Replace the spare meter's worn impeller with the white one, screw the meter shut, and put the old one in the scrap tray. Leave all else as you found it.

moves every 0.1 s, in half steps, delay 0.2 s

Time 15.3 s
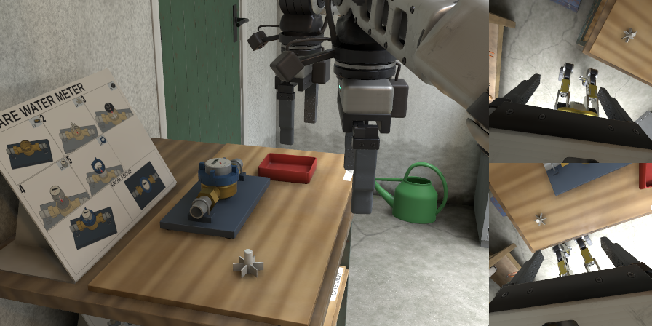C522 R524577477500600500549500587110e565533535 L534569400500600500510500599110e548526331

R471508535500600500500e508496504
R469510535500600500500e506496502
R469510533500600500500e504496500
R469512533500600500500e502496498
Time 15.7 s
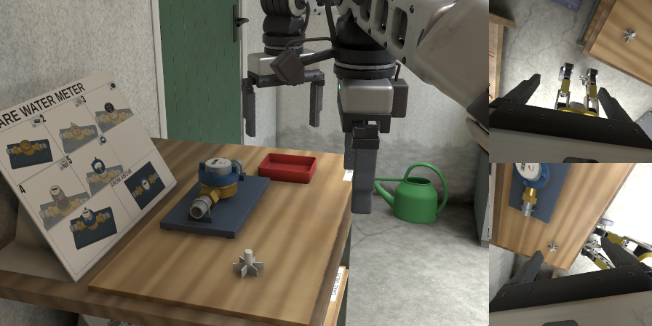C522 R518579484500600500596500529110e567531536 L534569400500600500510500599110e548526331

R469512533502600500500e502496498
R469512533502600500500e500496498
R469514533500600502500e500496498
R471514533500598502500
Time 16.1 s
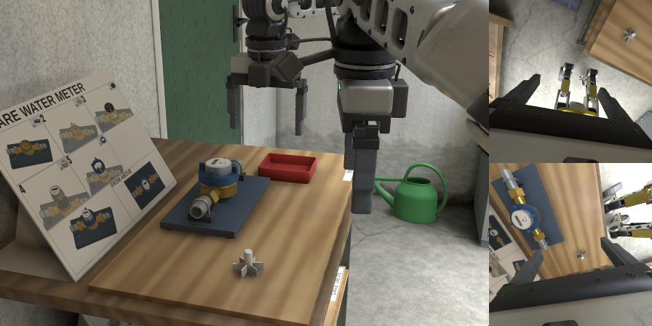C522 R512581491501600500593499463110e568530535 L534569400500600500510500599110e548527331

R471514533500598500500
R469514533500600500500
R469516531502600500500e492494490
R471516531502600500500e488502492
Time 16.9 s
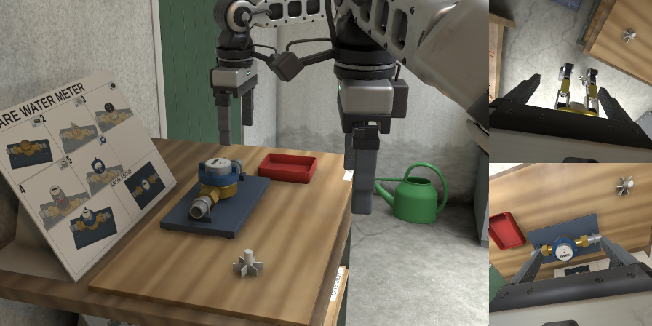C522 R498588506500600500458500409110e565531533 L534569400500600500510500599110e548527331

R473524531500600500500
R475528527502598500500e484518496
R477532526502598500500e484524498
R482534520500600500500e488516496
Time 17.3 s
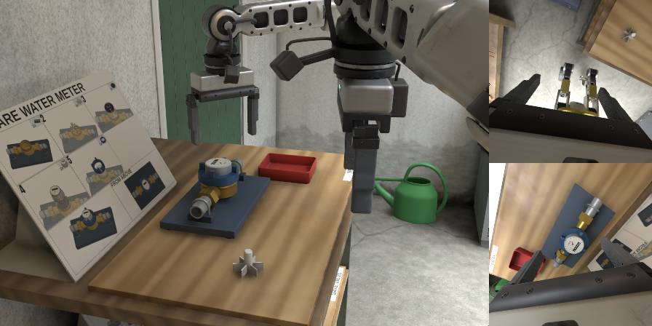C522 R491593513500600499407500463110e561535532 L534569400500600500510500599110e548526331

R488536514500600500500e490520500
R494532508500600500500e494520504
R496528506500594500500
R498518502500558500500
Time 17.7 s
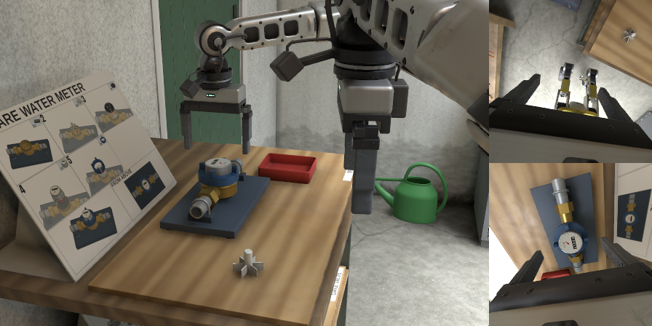C522 R488601517500600500407500537110e558539532 L534569400500600500510500599110e548527331

R500510498500520500500
hold
R500502500
hold
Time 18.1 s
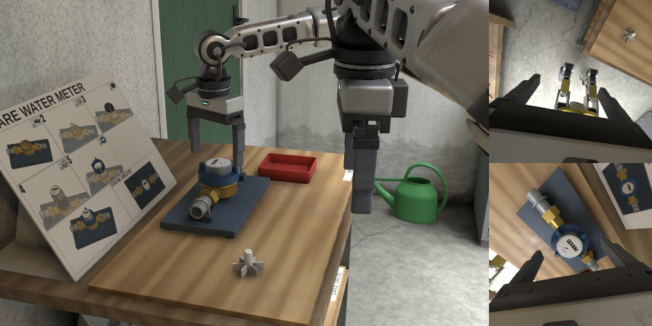C522 R488604517500600499426500568110e558541532 L534569400500600500510500599110e548526331

hold
R504518500500514500488
R506536500500530500500
R504540502500536500500
R500534500500534500500
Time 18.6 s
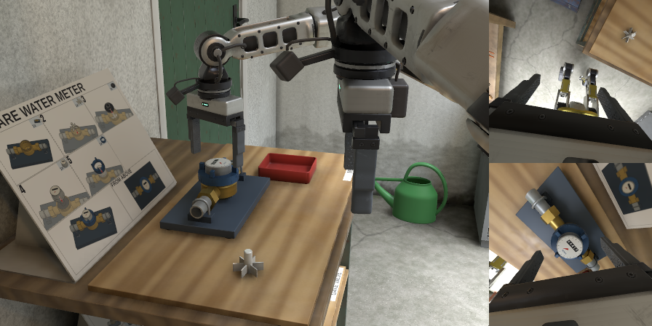C522 R488606517500600500429500571109e558541532 L534569400500600500510500599110e548526331

R502526500500522500500
R500516500
R500506500
hold
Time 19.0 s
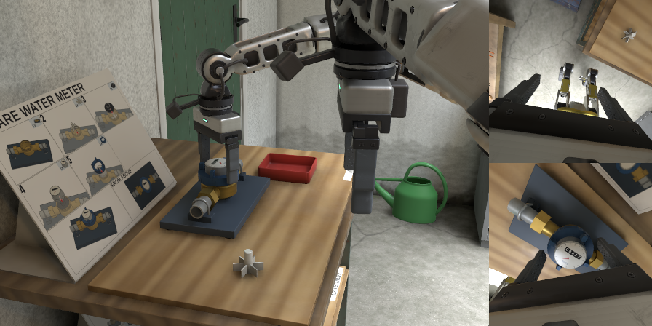C522 R488613517500600499446501584098e557544533 L534569400500600500510500599110e548526331

R500498500500500500460
R500498500500500500460
R500500500500500500460
R500500500500500500490
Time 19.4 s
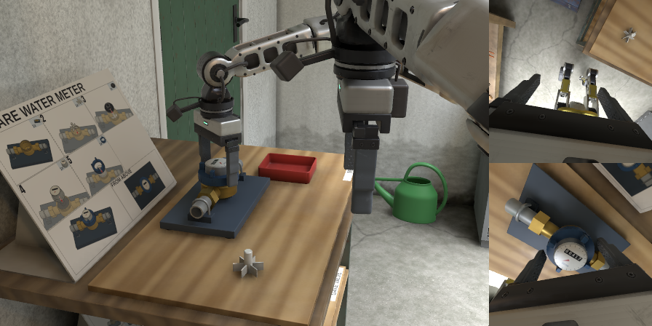C522 R488614517500600499448501585090e557544533 L534569400500600500510500599110e548526331

R500500500500492500490
R500500500500454500490
R500500500500414500500
R500500500500394502500
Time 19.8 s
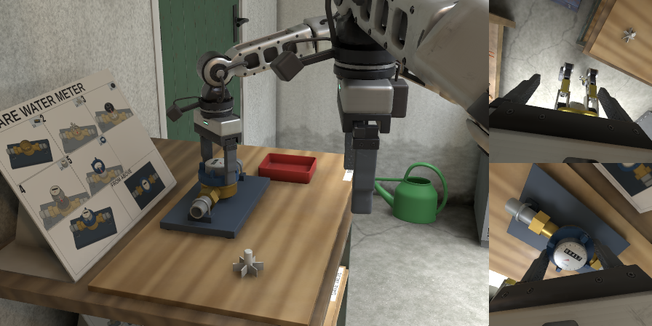C522 R488614517500600499446501584081e557544533 L534569400500600500510500599110e548526331

R500500500500390502500
R500500500500392502500e502504504
R500500500500392502500
R500500500500392502500
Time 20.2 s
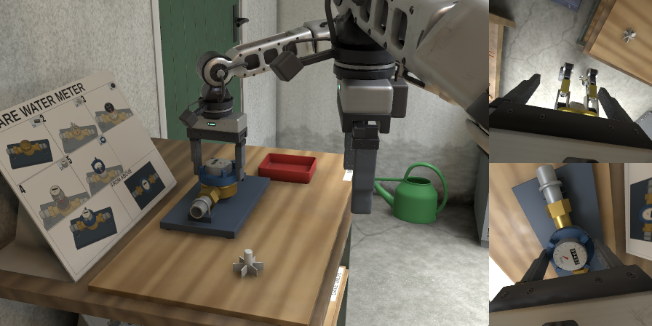C522 R488614517500600500404500527081e557547534 L534569400500600500510500599110e548526331

R500500500500392502500
R500500500500392502500
R500500500500394502500
R500500500498394500500
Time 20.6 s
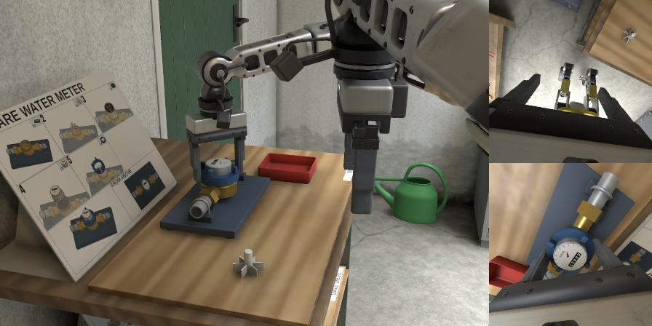C522 R488614517500600500414500448081e557548535 L534569400500600500510500599110e548526331

R500500500498392500500e502502502
R500500500498392500500
R500500500498392500500
R500500500498392500500
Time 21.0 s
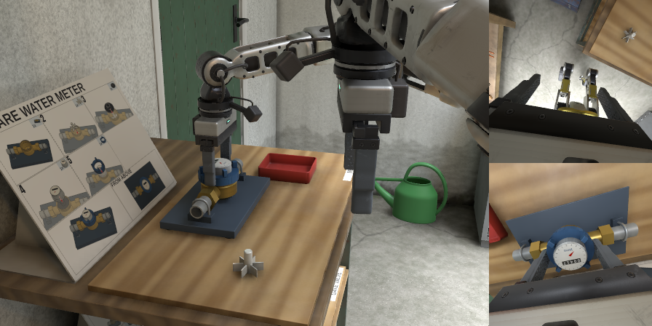C522 R488614517500600500469500405081e557550535 L534569400500600500510500599110e548526331

R500500500498392500500
R500500500498394500500
R500500500498394500500e502504502
R500500500498392500500
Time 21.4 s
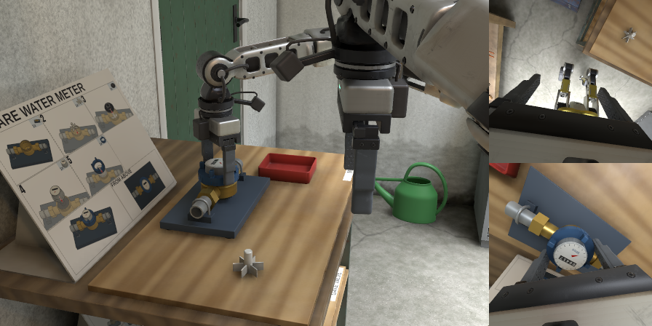C522 R488614517500600501557501418081e558551536 L534569400500600500510500599110e548526331

R500500500498392498500
R500500500500392498500
R500500502500392498500
R500500502500392498500e502500500
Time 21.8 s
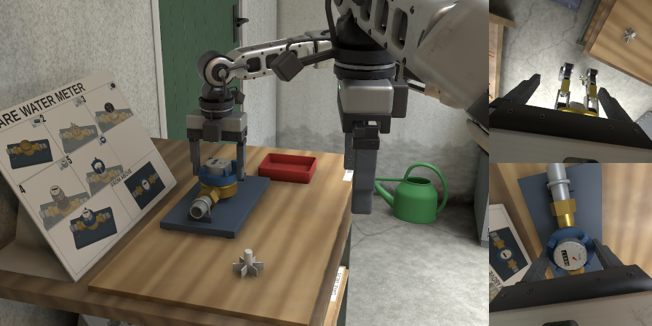C522 R488614517499600500599501485081e558553536 L534569400500600500510500599110e548526331

R500500502500394498500
R500500500500394498500
R500500500500392498500
R500500500500392500500
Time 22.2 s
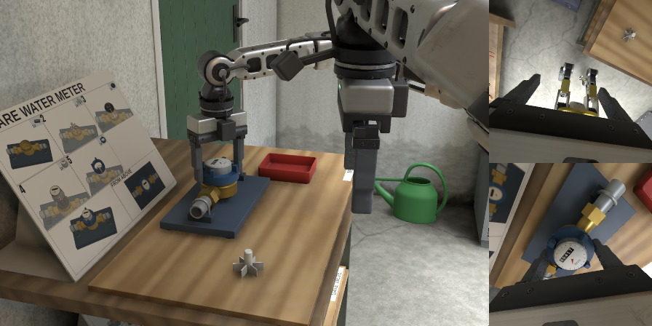C522 R488614517499600500578501562081e558553537 L534568400500600500510500599110e548526331

R500500500502400500500
R500500500502438500500
R500500500502478500500
hold
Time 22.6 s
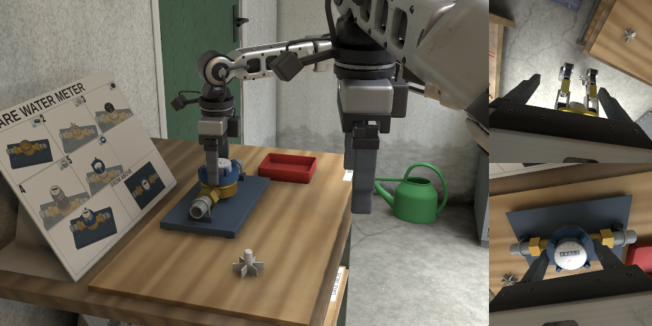C522 R488614517500600499511501599081e558555537 L534569400500600500510500599110e548526331

hold
R500500500502500500517
hold
hold
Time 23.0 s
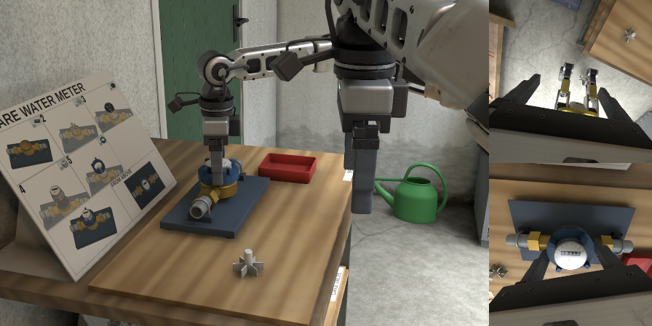C522 R488614517500600499501501600081e558555537 L534569400500600500510500599110e548526331

R498500500500500500500
R500500500500508500500e500492498
R500500500500546500500e500490498
R500500500500588500500
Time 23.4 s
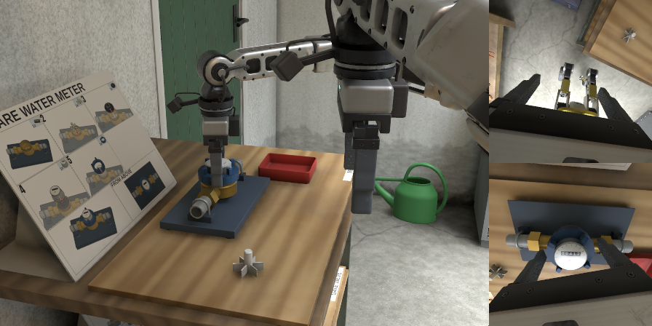C522 R488614517500600500502500600098e558555537 L534569400500600500510500599110e548526331

R500500500500606500500
R500500500500610500500
R500500500500610500500
R500500500500610500500e500490498
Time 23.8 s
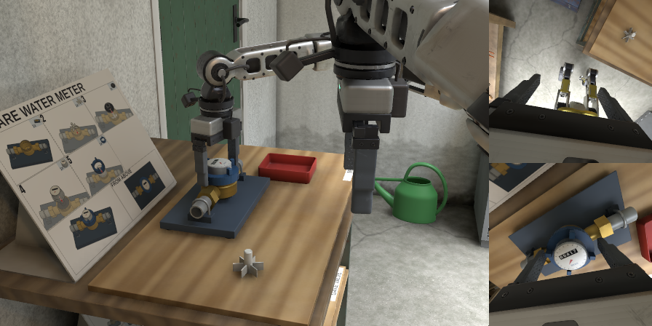C522 R488614517500600500562500579098e558554537 L534569400500600500510500599110e548526331

R500500500500610500500
R500498500500610500500
R500500500500610500500
R500500500500610500500
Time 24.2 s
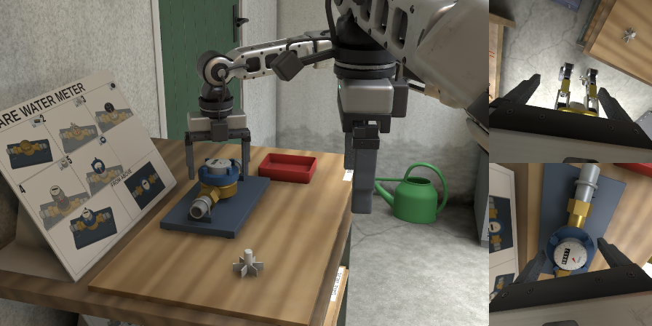C522 R488614517500600500600500507098e558552536 L534569400500600500510500599110e548526331

R500500500500610500500
R500500500500610500500e502488498
R500500500500610500500
R500500500500610500500
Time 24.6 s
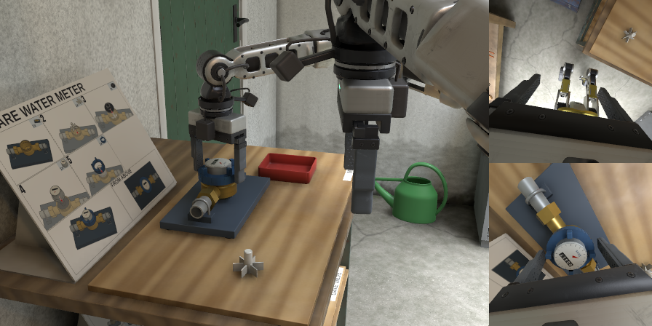C522 R488614517500600500572500430098e558552536 L534569400500600500510500599110e548526331

R500500500500610500500
R500500500500610500500
R500500500500610500500
R500500500500610500500e496486494
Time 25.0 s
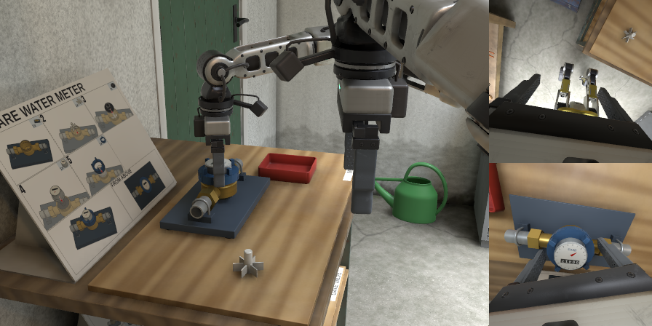C522 R488613517500600500496500400098e558550536 L534569400500600500510500599110e548526331

R500500500500610500500
R500498500500610500500
R500500500500610500500
R500500500500602500500
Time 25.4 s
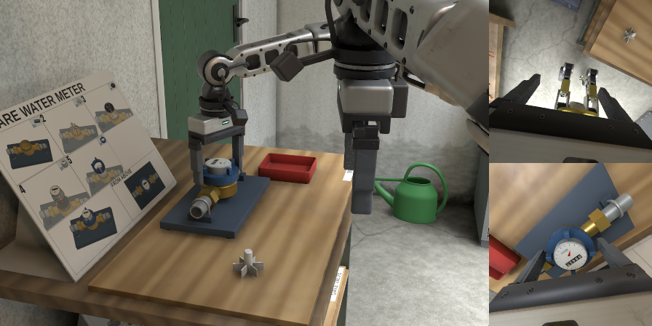C522 R488613517500600500423500436098e558548535 L534569400500600500510500599110e548526331

R500500500500564500500
hold
hold
R500500500500500498460
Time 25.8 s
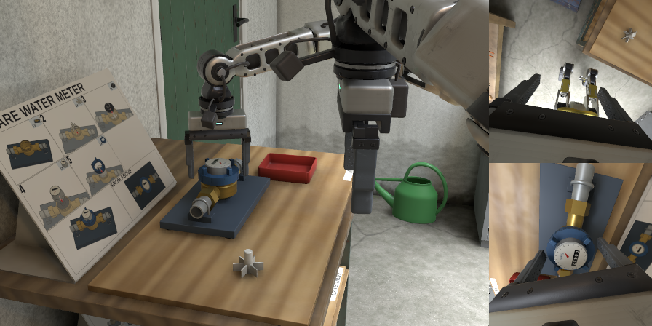C522 R488613517499600500400499490098e558547535 L534569400500600500510500599110e548526331

R500500500500500498460
R500500500500500500460
R500500500500500500490
R500500500500492500490
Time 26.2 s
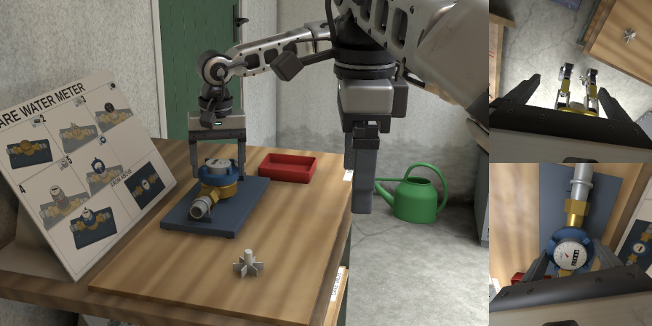C522 R488613517500600500400500490081e557547534 L534569400500600500510500599110e548526331

R500500500500454500490
R500500500500412500500
R500500500500392500500
R500500500500390500500e502502502
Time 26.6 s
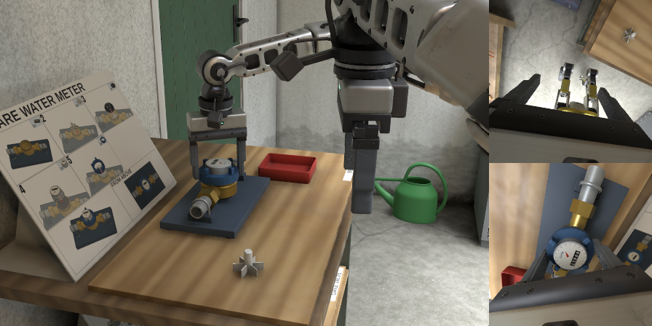C522 R488613517500600500406500467081e557547535 L534569400500600500510500599110e548526331

R500500500500390500500
R500500500500390500500
R500500500500390500500
R500500500498390500500
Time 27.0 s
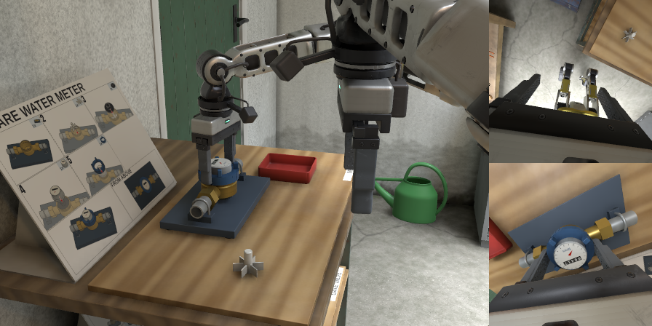C522 R488613517500600500461500408081e557549535 L534569400500600500510500599110e548526331

R500500500498390500500
R500500500500390500500e502504502
R500500500500390500500
R500500500500390500500
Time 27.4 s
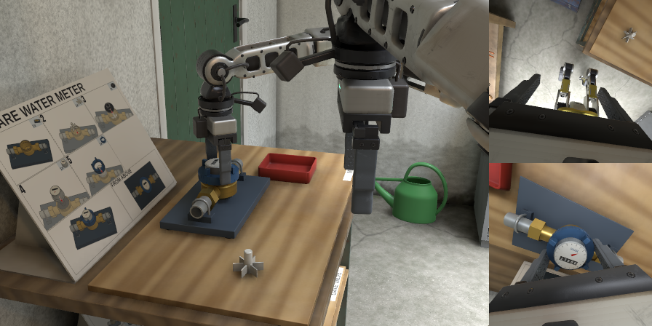C522 R488613517500600500543500410081e558551536 L534569400500600500510500599110e548526331

R500500500500390500500
R500500500500390500500e500500500
R500500500500390500500
R500500500500390500500
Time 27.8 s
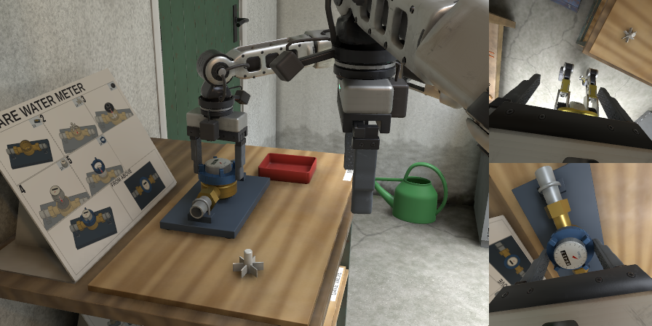C522 R488613517500600500592500461081e558552536 L534569400500600500510500599110e548526331

R500500500500390500500
R500500500500390500500
R500500500500390500500
R500500500500390500500
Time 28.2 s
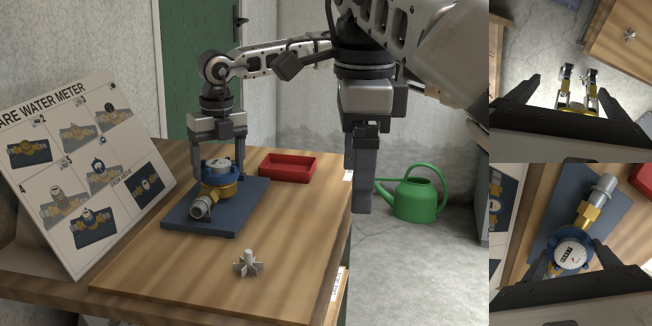C522 R488613517500600500586500551081e558553537 L534569400500600500510500599110e548526331

R500500500500390500500e496498498
R500500500500396500500
R500500500500436500500
R500500500500478500500
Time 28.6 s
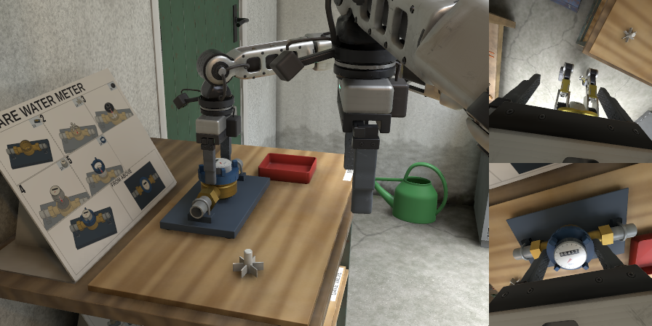C522 R488613517500600500530500596081e558554537 L534568400500600500510500599110e548526331

hold
hold
R500500500500500500517
hold
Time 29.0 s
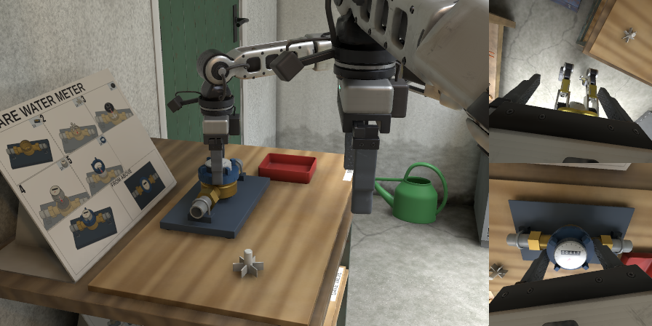C522 R488613517500600500501500600081e558554537 L534569400500600500510500599110e548526331

hold
hold
R500500500500508500500
R500500500500546500500
R500500500500588500500
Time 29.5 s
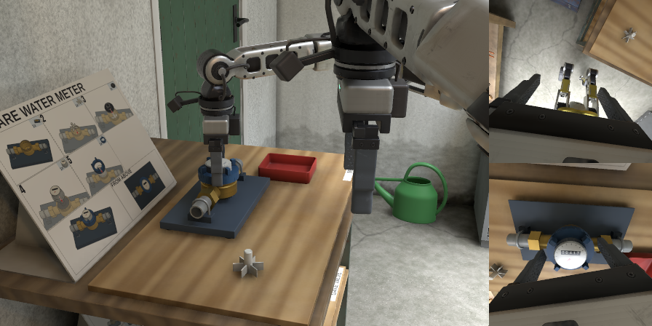C522 R488613517500600500501500600098e558554537 L534569400500600500510500599110e548526331

R500500500500606500500
R500500500500610500500
R500500500500610500500e496488496
R500500500500610500500
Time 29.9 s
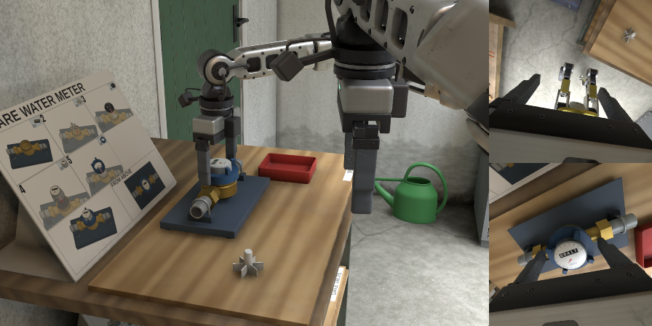C522 R488613517500600500553500585098e558554537 L534569400500600500510500599110e548526331

R500500500500610500500
R500500500500610500500
R500500500500610500500
R500500500500610500500
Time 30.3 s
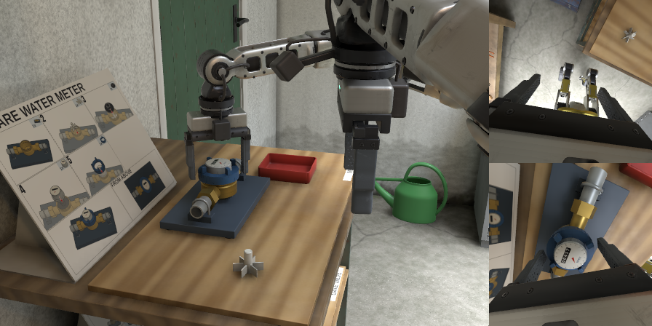C522 R488613517500600500599500517098e558552536 L534569400500600500510500599110e548526331

R500500500500610500500
R500500500500610500500e498488496
R500500500500610500500
R500498500500610500500
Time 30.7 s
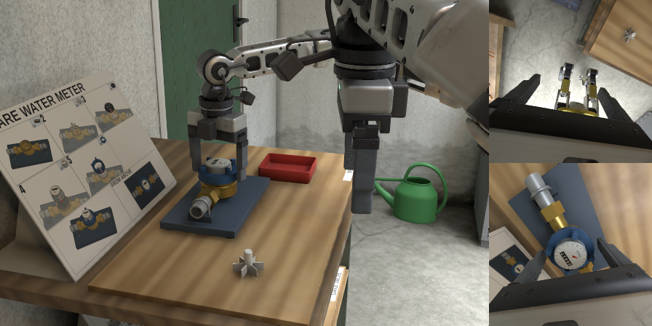C522 R488613517500600500585500447098e558552536 L534569400500600500510500599110e548526331

R500500500500610500500
R500500500500610500500
R500500500500610500500
R500500500500610500500e498488496
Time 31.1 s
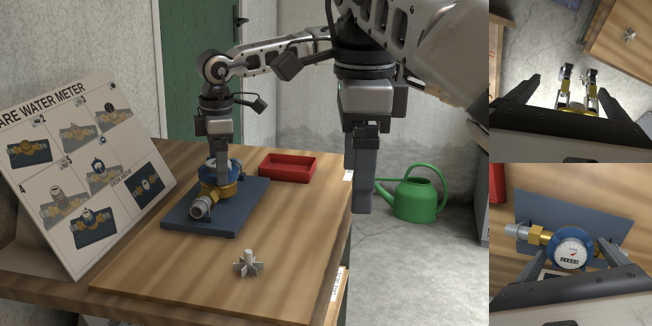C522 R488613517500600500517500401098e558550536 L534569400500600500510500599110e548526331

R500500498500610500500
R500500500500610500500
R500502500500610500500
R500500500500602500500
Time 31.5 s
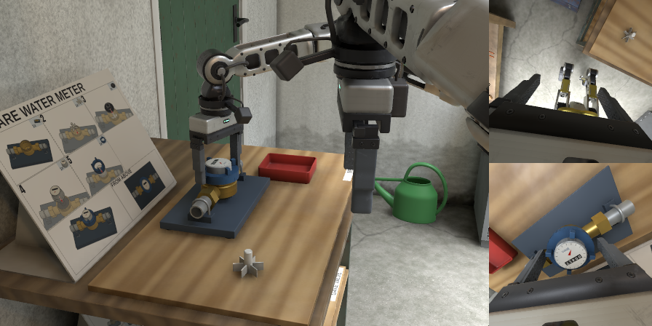C522 R488613517500600500430500428098e558548535 L534568400500600500510500599110e548526331

R500498500500564500500
hold
hold
R500502500500500500460
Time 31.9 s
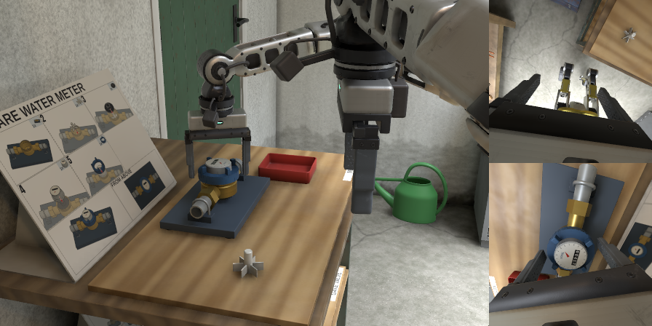C522 R488613517500600500401500489098e558547535 L534569400500600500510500599110e548526331

R500500500500500500460
R500500500500500500460
R500500500500500500490
R500500500500492500490
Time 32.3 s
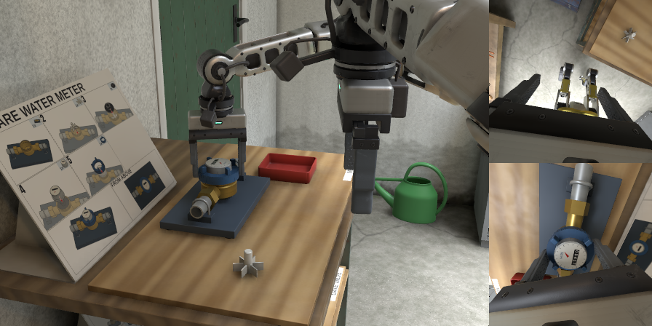C522 R488613517500600500400500490081e558547535 L534569400500600500510500599110e548526331

R500500500500452500490e498498498
R500500500500412500500
R500500500500394500500
R500500500500390500500
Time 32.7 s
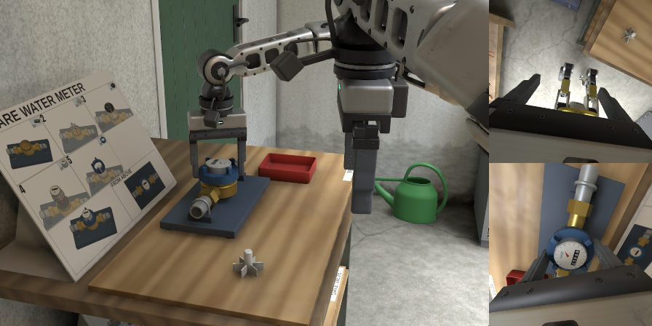C522 R488613517500600500403500475081e558547535 L534569400500600500510500599110e548526331

R500500500500390500500
R500500500500390500500
R500500500500390500500e500502500
R500500500500390500500
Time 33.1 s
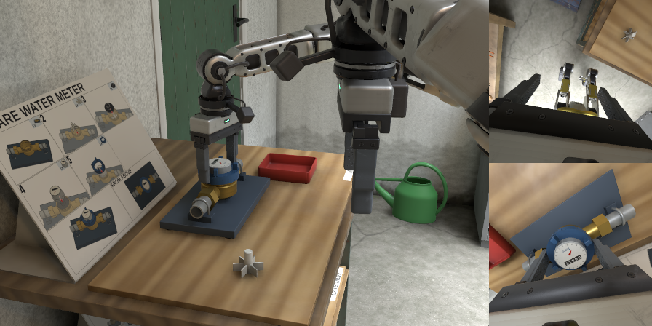C522 R488613517500600500452500412081e558549535 L534569400500600500510500599110e548526331

R500500500500390500500
R500500500500390500500
R500500500500390500500
R500500500500390500500
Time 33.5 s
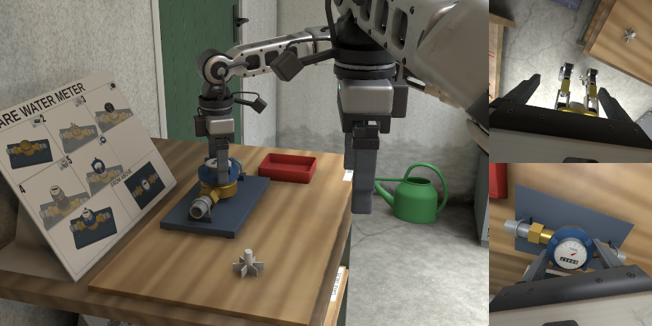C522 R488613517500600500533500406081e558550536 L534569400500600500510500599110e548527331

R500500500500390500500e500500500
R500500500500390500500
R500500500500390500500
R500500500500390500500
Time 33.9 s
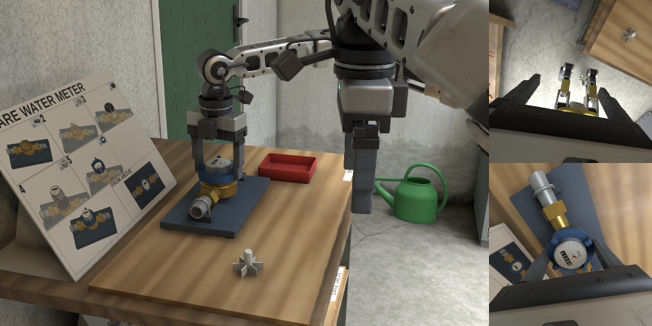C522 R488613517500600500592500461081e558552536 L534568400500600500510500599110e548526331

R500500500500390500500
R500500500500388500500
R500500500498388500500e500498500
R500500500498390500500
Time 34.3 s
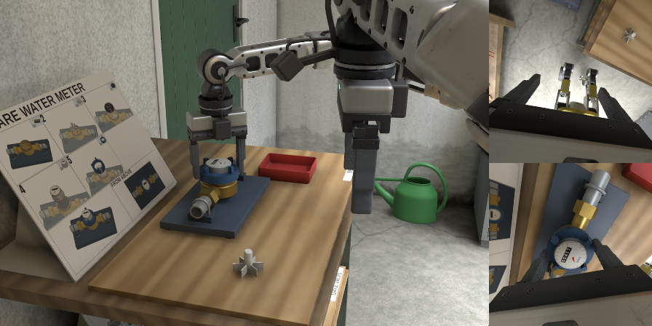C522 R488613517500600500591500542081e558553536 L534569400500600500510500599110e548526331

R500500500500390500500
R500500500500398500500
R500500500500436500500
hold
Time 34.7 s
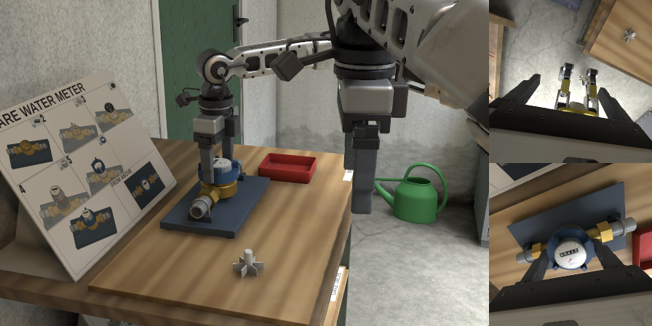C522 R488613517500600500529500596081e558554536 L534569400500600500510500599110e548526331

hold
hold
R500500500500500500517
hold
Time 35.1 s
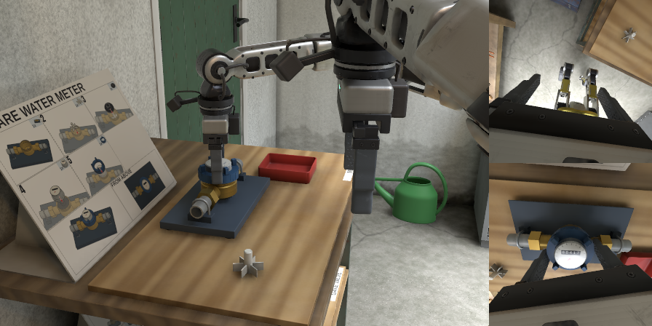C522 R488613517500600500501500600081e558554537 L534569400500600500510500599110e548526331

hold
hold
R500500500500526500500
R500500500500570500500
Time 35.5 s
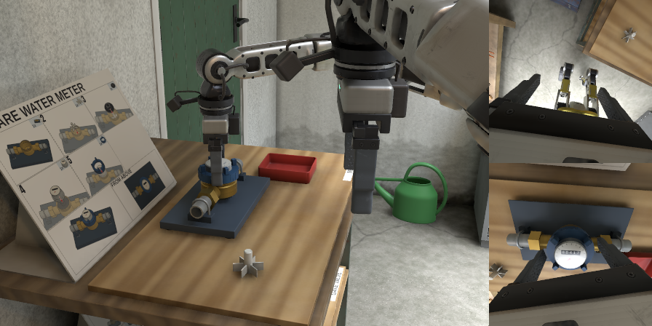C522 R488613517500600500501500600098e558554537 L534569400500600500510500599110e548526331

R500500500500600500500
R500500500500608500500
R500500500500610500500e504492500
R500500500500610502500
